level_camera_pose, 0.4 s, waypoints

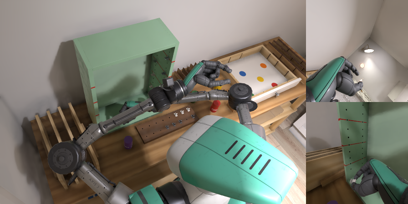R -45 1011 598, -52 71 -47, -82 -28 49, 2, tips 15 33 124, 16 57 126, 6 43 69, -10 41 61, -22 40 56. L 285 551 504, 97 -11 -20, -16 30 -94, 9, tips 15 -30 124, 15 -65 125, 7 -43 74, -10 -40 66, -22 -39 59. Base. Camera 1126, 8 81 57, 99 -10 0
R489753399448571453418472549002t500500500i500500500m500500500r500500500l500500500 L571638376597489480484530406009t500500500i500500500m500500500r500500500l500500500 B500500500

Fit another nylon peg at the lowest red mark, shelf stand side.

R473753408431546445433488574000t501504499i501495498
